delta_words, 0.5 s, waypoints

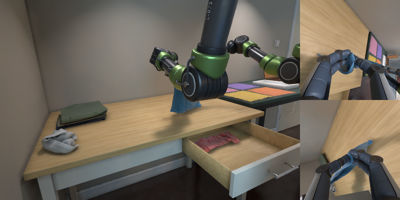R 342 100 1075, -50 77 40, 77 60 -20, 0, tips 0 -6 142, 12 7 144, -12 8 144. L 131 116 987, 20 67 72, 63 -65 43, 0, tips 0 6 141, 12 -6 144, -12 -6 144. Base. Camera 1184, -1 26 97, 100 5 0

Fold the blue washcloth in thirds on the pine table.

R right 18 down 36 near 44 tipnear 5 cw 1 tipright 2t500517490i500487493m500485493 L right 18 down 42 near 45 tipnear 6 ccw 2 tipright 4t500483490i500513493m500513493 B500500500
